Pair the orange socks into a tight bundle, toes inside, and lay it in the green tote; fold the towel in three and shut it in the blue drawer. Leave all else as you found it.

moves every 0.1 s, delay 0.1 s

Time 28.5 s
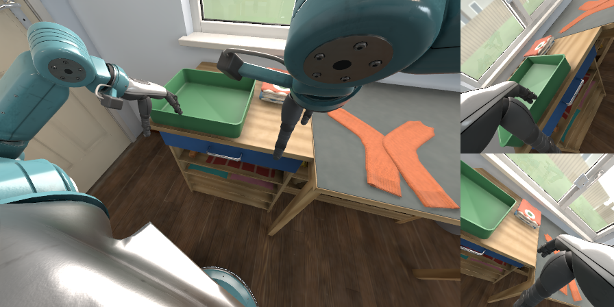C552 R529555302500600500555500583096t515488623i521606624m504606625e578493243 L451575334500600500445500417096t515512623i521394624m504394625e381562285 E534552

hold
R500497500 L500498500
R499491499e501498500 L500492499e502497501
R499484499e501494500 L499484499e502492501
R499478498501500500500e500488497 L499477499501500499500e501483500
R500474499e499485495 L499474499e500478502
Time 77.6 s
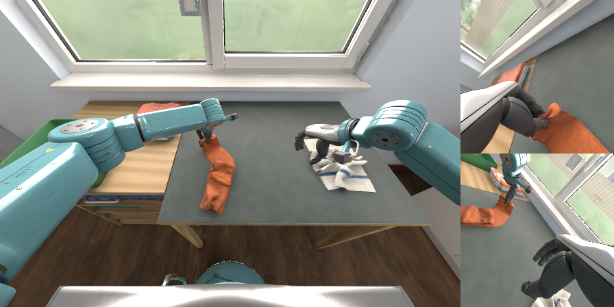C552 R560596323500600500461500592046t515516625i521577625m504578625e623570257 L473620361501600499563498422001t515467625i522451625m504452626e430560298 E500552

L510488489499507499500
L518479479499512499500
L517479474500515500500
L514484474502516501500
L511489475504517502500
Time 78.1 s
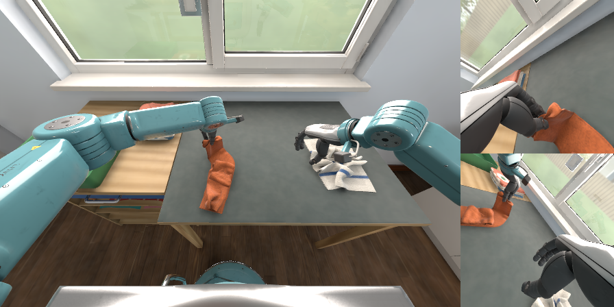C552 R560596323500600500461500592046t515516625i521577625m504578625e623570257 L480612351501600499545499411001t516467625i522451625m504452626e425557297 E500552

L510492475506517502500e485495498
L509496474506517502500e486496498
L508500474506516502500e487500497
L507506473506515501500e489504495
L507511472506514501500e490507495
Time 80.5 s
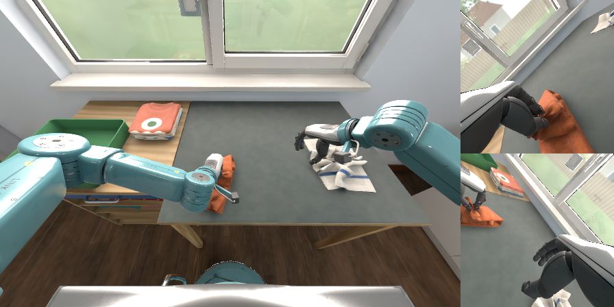C552 R560596323500600500461500592046t515516625i521577625m504578625e623570257 L489622320502597524492524403001t517466625i522449626m504450625e414565292 E500552

L500500498t498524500i500468500m500468500
L500500498t498530500i499469498m500473499
L499500497t499518500i499483499
L499499497t500506500i500495500m500495500
L499497496498500500500t500499500i500501500
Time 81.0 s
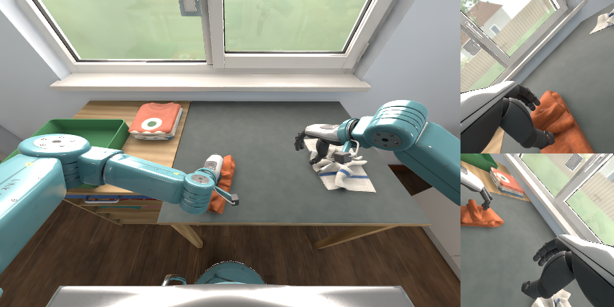C552 R560596323500600500461500592046t515516625i521577625m504578625e623570257 L489622319502597524491524403060t515491624i521415625m504416625e414565292 E500552

L499491493493500501500m500501500
L498485491488502502500i500501500e496484504
L501480500488507502500e492476505
L504478512490512502500e491473504
L506480523491514502500e493474504
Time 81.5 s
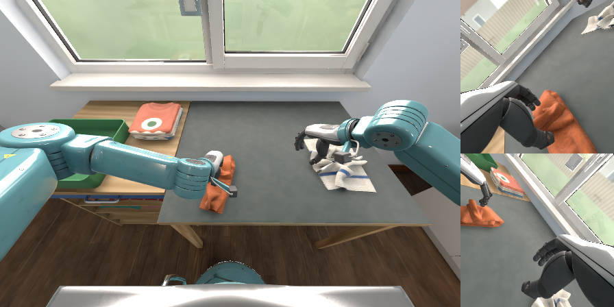C552 R560596323500600500461500592046t515516625i521577625m504578625e623570257 L489614318500600507482507402058t515490624i521417626m504417625e411556293 E500552

L507485530491514502500e498477504
L505497539489509502500
L503510544488505503500
L502526538491502503500
L503537528495500502500
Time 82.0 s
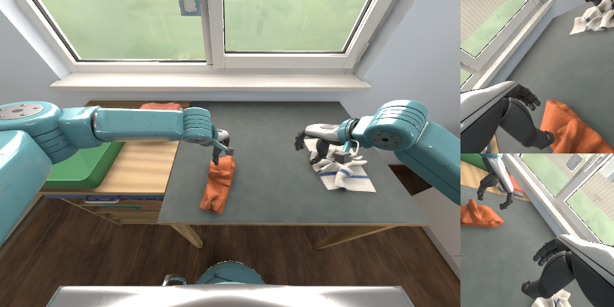C552 R560596323500600500461500592046t515516625i521577625m504578625e623570257 L491616337496599488468487406058t515490624i521417626m504417625e416551296 E500552

L501540515e514518501
L500534505
L500520500
L500508499
hold
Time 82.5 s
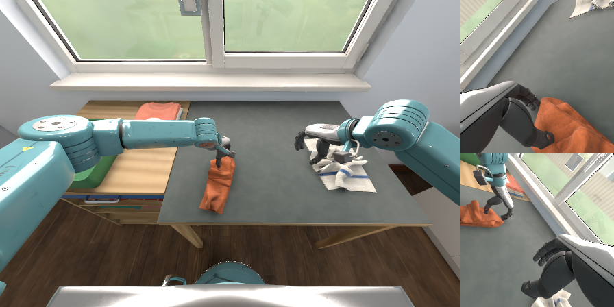C552 R560596323500600500461500592046t515516625i521577625m504578625e623570257 L491629341495599486468485406058t515489624i521417626m504417625e421557296 E500552

hold
Lt501501500
hold
L500500499
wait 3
Lt499500500
L500501499t500495500i500505500m500505500
L500501497
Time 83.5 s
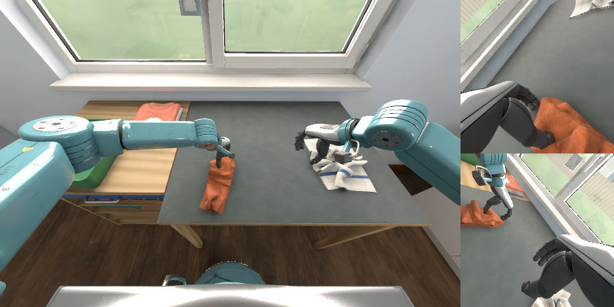C552 R560596323500600500461500592046t515516625i521577625m504578625e623570257 L491629340495599486468485406058t515490624i521417626m504417625e421557296 E500552

L499501497t500495500i500505500m500505500
L499500497t500496500i500505500m500505500
L499500497t500496500i500505500m500505500
L499501498t500496500i500506500m500505500
L498501498t500496500i500506500m500505500
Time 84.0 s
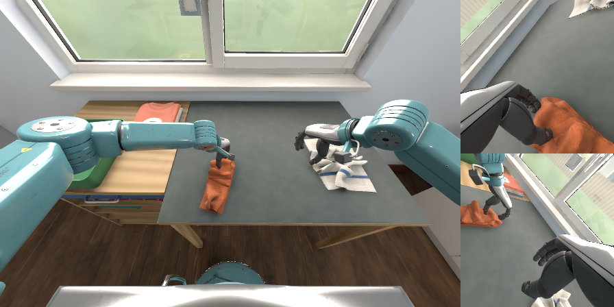C552 R560596323500600500461500592046t515516625i521577625m504578625e623570257 L491629339495599486468486406042t515482624i521425626m504425625e420558296 E500552

L499501497t500496500i500506500m500505500
L499500497t500496500i500506500m500505500
L499500497t500496500i500506500m500505500
L499501498t500496500i500507499m500505500
L499501498t499496500i500507499m500505500
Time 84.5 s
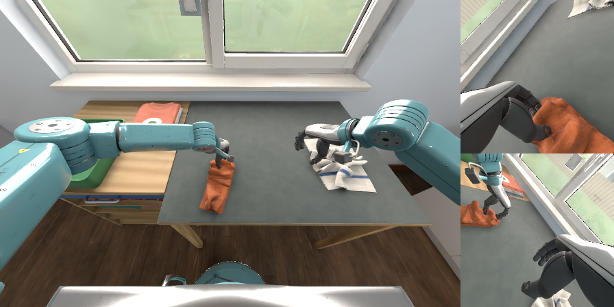C552 R560596323500600500461500592046t515516625i521577625m504578625e623570257 L490629338495599486468486406030t516477624i521432626m504432625e419558296 E500552

L499501497t499496500i500506500m500505500
L499501497t500495500i500505500m500505500
L499501497t500495500i500505500m500505500
L499501497t500495500i500506500m500505500
L499501497t500495500i500506500m500505500
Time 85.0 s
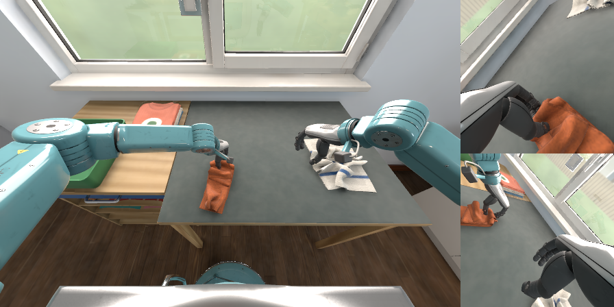C552 R560596323500600500461500592046t515516625i521577625m504578625e623570257 L490630336495599486468486406015t515471624i521440626m504440625e418558295 E500552

L499501497t500495500i500507499m500505500
L499501497t500494500i500509499m500506500
L498502497t500493499i500505499m500506499
L498502497t500496499i499503498m500507499
Lt500497499
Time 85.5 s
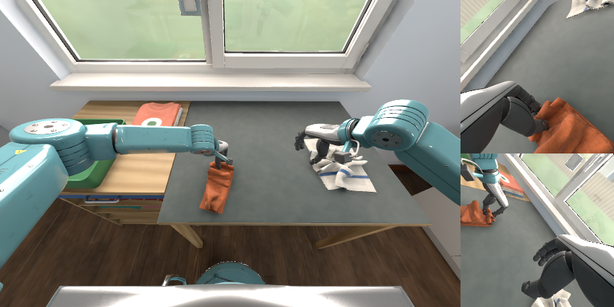C552 R560596323500600500461500592046t515516625i521577625m504578625e623570257 L490629335495599487468486406008t515468625i522444627m504445627e417558295 E500552

L499501499t502480494i498517494m501508496
L500499503t504464484i497528488m501512492
L502498511t506454475i497535482m501516490
L503497520500498500500t507454474i497533481
L505495529500497500500i496531482e516495506
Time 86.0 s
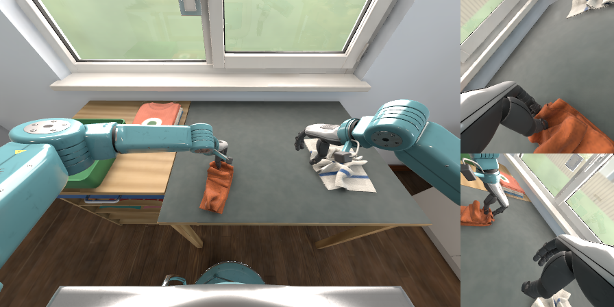C552 R560596323500600500461500592046t515516625i521577625m504578625e623570257 L490629338495599486468485406003t515467625i521449626m505448626e419558296 E500552

L506495535500496500500m500516491e521494507
L506494536501496500500i496532481
L505491532502497499500t507454474
L503487520504497499500
L501482507507498498500m502516491
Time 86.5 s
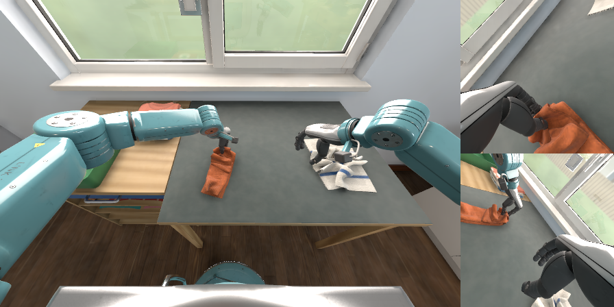C552 R560596323500600500461500592046t515516625i521577625m504578625e623570257 L492626354496599486474486404003t514467625i521449626m503448626e428556298 E500552

L499476492510499497500t507453474
L496473480512499497500
L495475472513500497500m501517490e471491493
L494481467513500497500i495532481e472495492
L493488463513500497500
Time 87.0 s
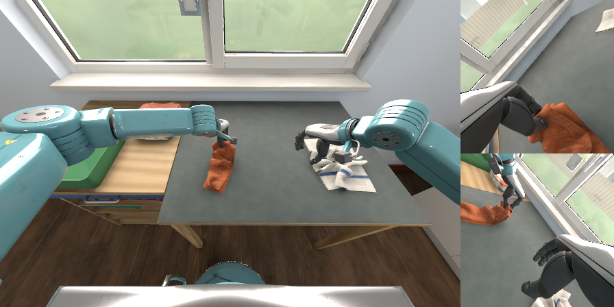C552 R560596323500600500461500592046t515516625i521577625m504578625e623570257 L491613348501600507476508403002t514466625i521449626m505448626e415552296 E500552

L493495460513500497500
L493500460512500497500
L494505462511500497500e487517489
L495512466510500497500e492519490
L495517470509500498500e495521490
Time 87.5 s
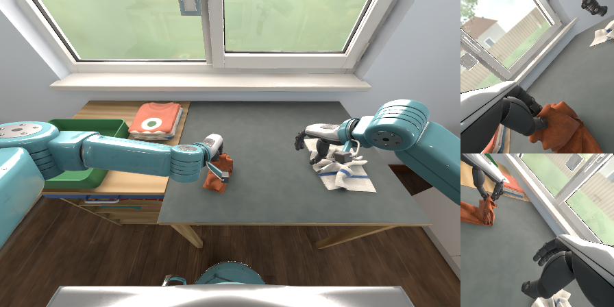C552 R560596323500600500461500592046t515516625i521577625m504578625e623570257 L488612328507595530477531408002t515466625i522449626m505447626e406560290 E500552

L495520472508500498500e497523490
L496519474506500498500
L498512483504501499500
hold
L500501500
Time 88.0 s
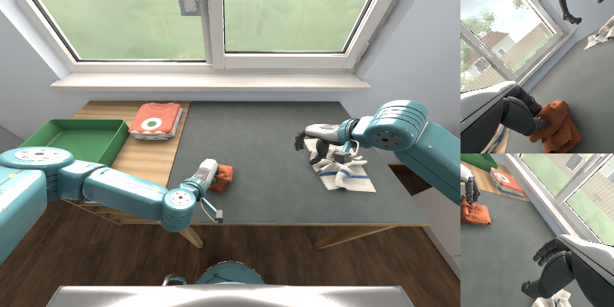C552 R560596323500600500461500592046t515516625i521577625m504578625e623570257 L486620316510591540478542412002t514466625i522449626m505447626e405569286 E500552

hold
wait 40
Lt505461480i496525487
Lt505471489i498508496m500507495
Lt500509502i500478502m499476501
Lt500551495i501447496m499442495
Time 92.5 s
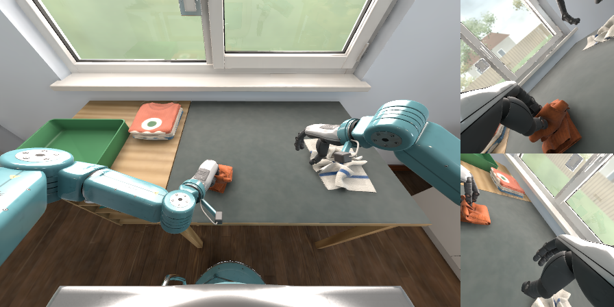C552 R560596323500600500461500592046t515516625i521577625m504578625e623570257 L486620316510591540478542412004t515464625i522446627m504445626e405569286 E500552

Lt499565488i501427481m500432486
Lt500556482i499447482m500447481
Lt500529484
Lt501513490i499491493
Lt501506495m500497497
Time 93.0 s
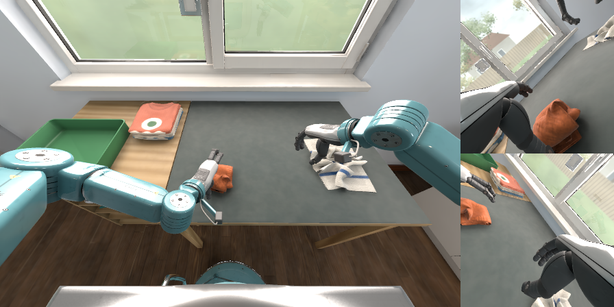C552 R560596323500600500461500592046t515516625i521577625m504578625e623570257 L486620316510591540478542412096t515532610i521374611m504371610e405569286 E500552

hold
hold
Lt500500499
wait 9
L501503504493497502500
L503506507486495503500
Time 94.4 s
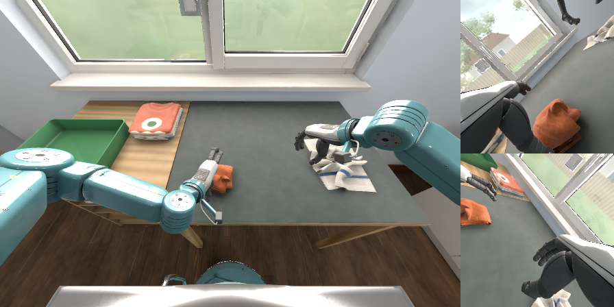C552 R560596323500600500461500592046t515516625i521577625m504578625e623570257 L486620316510591539478540411096t516536606i521370607m504369608e406568286 E500552

L503506509484495503500
L503506508484495503500
L503507508484495503500e511491509
L503508508485495503500e511491509
L502510506487496502500
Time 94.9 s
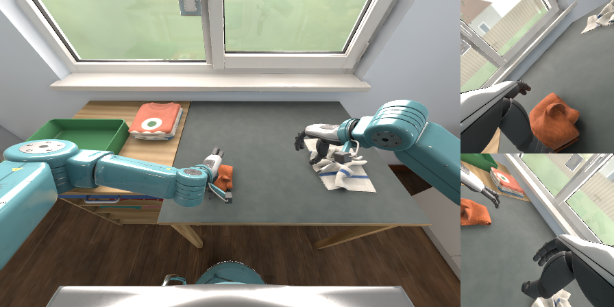C552 R560596323500600500461500592046t515516625i521577625m504578625e623570257 L488624320502599512486512402096t516536606i521370607m504369608e411564291 E500552

L501514503490497502500
L501520500
L500523498
L499515498500500500500
L500505499
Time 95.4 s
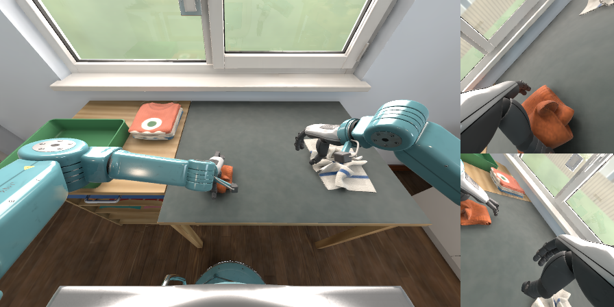C552 R560596323500600500461500592046t515516625i521577625m504578625e623570257 L488633320499600500489499401096t516536606i521370607m504369608e414568290 E500552

hold
hold
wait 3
L500499501
hold
hold
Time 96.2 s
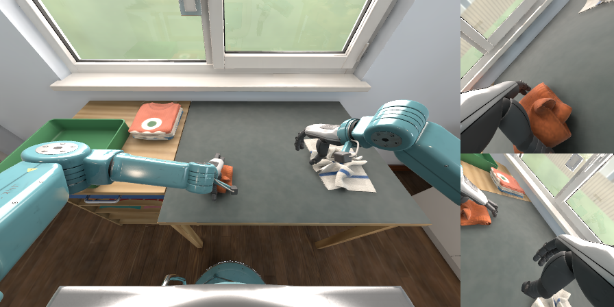C552 R560596323500600500461500592046t515516625i521577625m504578625e623570257 L488634320499600500489500401096t516536606i521370607m504369608e414568290 E500552

hold
L500499500t500495506i500508506m500506505
Lt500489509i500513510m500512509
L500498500t500489509i500513510m500512510
Lt500491507i500513509m500512509
L500498500t500494504i500513508m500512508
L500498500t500495503i500513507m500513507
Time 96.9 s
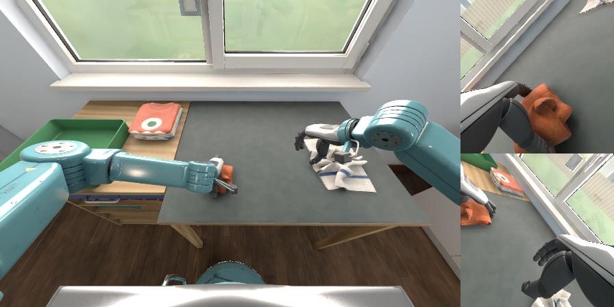C552 R560596323500600500461500592046t515516625i521577625m504578625e623570257 L488633320499600500489500401096t515525616i521384619m504382619e414568290 E500552

L500499499t500496502i500514504m500514504
L500499499t500495502i500513502m500515502
L500499499t500492504i500509500m500513501
L500499499t500491504i500510500m500509501
L500498499t500489504i500512500m500511501
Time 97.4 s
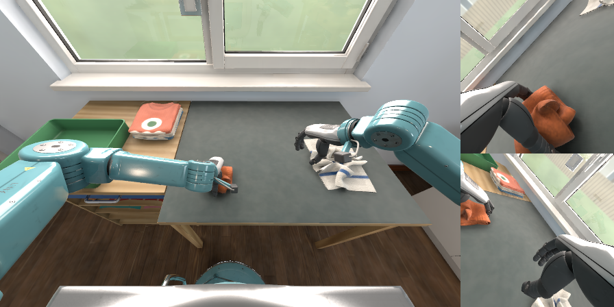C552 R560596323500600500461500592046t515516625i521577625m504578625e623570257 L488631320500600500489500401096t515515622i521405625m504401625e414567290 E500552

L500498500t500488502i500506500m500513500
Li500505500m500512500
Lt500490500i500503500m500505500
Lt500489500m500504500
Lt500489500m500502500
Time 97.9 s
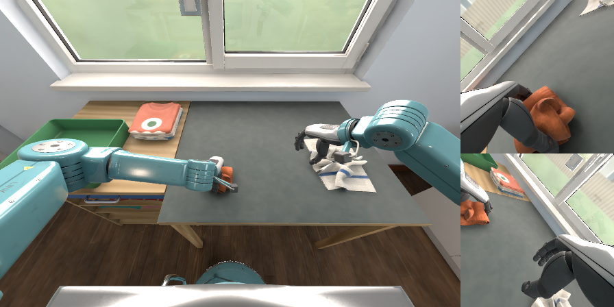C552 R560596323500600500461500592046t515516625i521577625m504578625e623570257 L488631320499600500489500401071t515501625i521415625m504415625e414567291 E500552

Lt500486500i500512499m500507499
Lt502469496i499524496m500514497
Lt503461491i499530493m500518496
Lt502472493i499522495m500516498
Lt501490497i500512499m500511500
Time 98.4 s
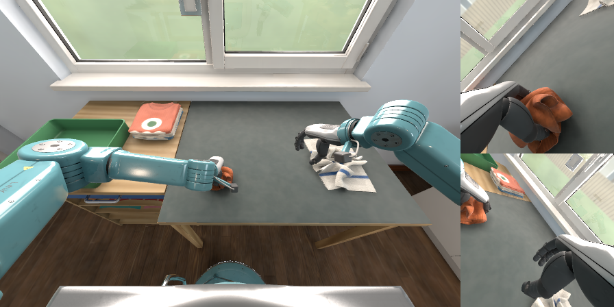C552 R560596323500600500461500592046t515516625i521577625m504578625e623570257 L488631320499600500489500401015t516465621i520438622m504431622e414567291 E500552

Lt500499500i500507500m500506501
Lt500503501i500505500m500504501
Lt499503501i500504500m500503501
Lt499502501i500503501
Lt500502501
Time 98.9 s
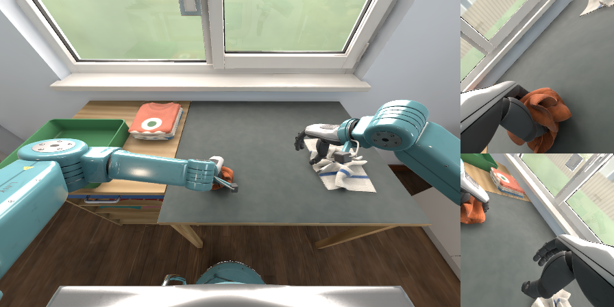C552 R560596323500600500461500592046t515516625i521577625m504578625e623570257 L488631320500600500489500401016t516470623i520440624m504438624e414567291 E500552

Lm500502500
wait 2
L499500499m500502500
L500498499t499500500
L500495500
L500489501e499492503
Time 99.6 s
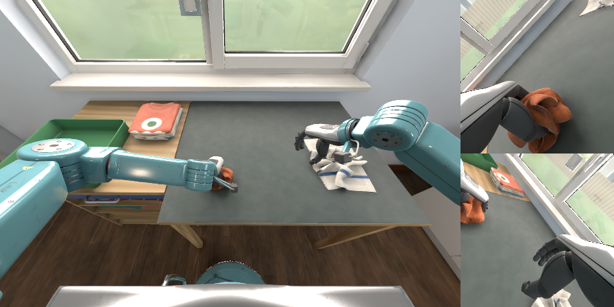C552 R560596323500600500461500592046t515516625i521577625m504578625e623570257 L488630320499600500489500401018t515474624i521441625m504440625e413567291 E500552

L499482500t500499500e498488504
L496472497e493484503
L491461495e488479502
L486454492e484475500
L485454491e483474499
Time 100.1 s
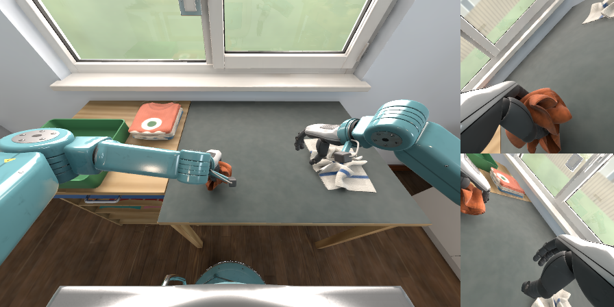C552 R560596323500600500461500592046t515516625i521577625m504578625e623570257 L485616318500600500489500401018t515475624i521442625m504441625e408557292 E500552

L490471494
L496490498
hold
hold
hold
